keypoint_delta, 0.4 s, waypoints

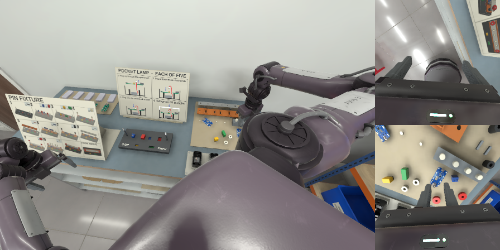R 294 582 477, 0 100 0, 91 0 42, 27. L -516 575 193, 0 100 0, 65 0 76, 110. Base. Head -49 52. Camera 681, 0 79 62, 100 0 0

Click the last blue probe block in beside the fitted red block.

R554531505500500502501500498 L500500500500500501500500501 B500500500
